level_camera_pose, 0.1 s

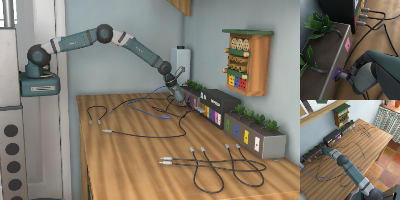R 200 451 1913, 42 64 65, 17 64 -75, 0, tips 20 55 92, 20 51 106, 7 43 69. Base. Camera 479, 0 22 97, 100 -2 0
R550613728542564565517564425000t500500500i500500500m500500500 B500500500

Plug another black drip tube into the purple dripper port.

R550611729542563565518564425000t501505503i505478482m500500497
